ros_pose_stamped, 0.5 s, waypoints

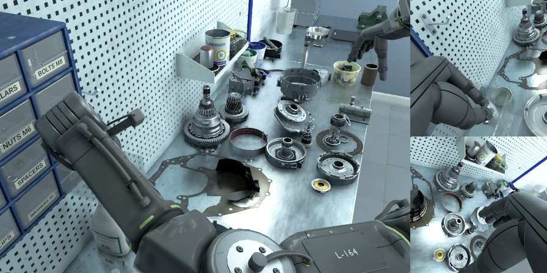R 449 8 540, 0 0 -100, 100 0 0, 81, tips 13 -10 103, 18 89 104, 3 90 105, -11 90 102, -24 88 86. L 412 565 467, 1 -35 -94, -100 -6 1, 0, tips 12 -31 105, 14 -44 106, 6 -37 57, -8 -34 51, -18 -34 47. Camera -138 622 909, 75 -30 -59, -37 -93 0
right_pose: {position: {x: 0.4486, y: 0.0085, z: 0.5398}, orientation: {x: 0.707, y: 0.707, z: -0.001, w: 0.000}}
right_gripper: {position: 0.0806}
right_thumb: {thumb_x: 0.0125, thumb_y: -0.0103, thumb_z: 0.1033}
right_index: {index_x: 0.0178, index_y: 0.0890, index_z: 0.1043}
right_middle: {middle_x: 0.0033, middle_y: 0.0896, middle_z: 0.1053}
right_ring: {ring_x: -0.0106, ring_y: 0.0899, ring_z: 0.1022}
right_little: {little_x: -0.0237, little_y: 0.0878, little_z: 0.0858}
left_pose: {position: {x: 0.4120, y: 0.5654, z: 0.4668}, orientation: {x: 0.717, y: -0.674, z: 0.127, w: 0.124}}
left_gripper: {position: 0.0000}
left_thumb: {thumb_x: 0.0120, thumb_y: -0.0307, thumb_z: 0.1047}
left_index: {index_x: 0.0143, index_y: -0.0443, index_z: 0.1059}
left_middle: {middle_x: 0.0056, middle_y: -0.0369, middle_z: 0.0574}
left_ring: {ring_x: -0.0082, ring_y: -0.0344, ring_z: 0.0510}
left_little: {little_x: -0.0177, little_y: -0.0336, little_z: 0.0466}

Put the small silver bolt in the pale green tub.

right_pose: {position: {x: 0.4486, y: 0.0080, z: 0.5398}, orientation: {x: 0.707, y: 0.707, z: -0.001, w: 0.000}}
left_pose: {position: {x: 0.4158, y: 0.5572, z: 0.5121}, orientation: {x: 0.762, y: -0.639, z: 0.076, w: 0.074}}
left_thumb: {thumb_x: 0.0140, thumb_y: -0.0377, thumb_z: 0.1027}
left_index: {index_x: 0.0149, index_y: -0.0398, index_z: 0.1046}
left_middle: {middle_x: 0.0055, middle_y: -0.0369, middle_z: 0.0579}
left_ring: {ring_x: -0.0083, ring_y: -0.0345, ring_z: 0.0507}
left_little: {little_x: -0.0173, little_y: -0.0336, little_z: 0.0466}
